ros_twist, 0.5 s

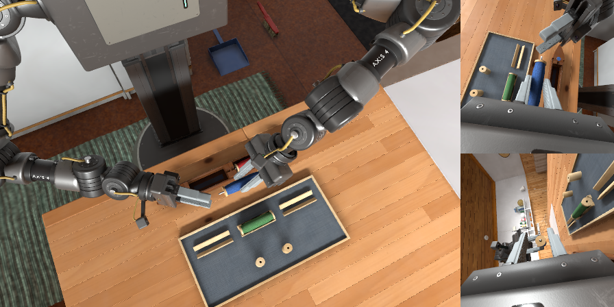R 482 -34 162, 61 80 -1, 1 -2 -100, 40. L 478 64 172, 3 -62 -78, -100 -4 0, 24. Base. Camera 685 -61 935, -35 15 -93, 40 92 0

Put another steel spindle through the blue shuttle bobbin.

right_twist: {linear: {x: 0.011, y: -0.051, z: 0.004}, angular: {x: -0.50, y: -0.30, z: 0.22}}
right_gripper: {position: 0.040}
left_twist: {linear: {x: -0.073, y: -0.058, z: -0.054}, angular: {x: 0.04, y: 0.01, z: 0.00}}
left_gripper: {position: 0.000}
cmd_vel: {linear: {x: 0.000, y: 0.000}, angular: {z: 0.000}}
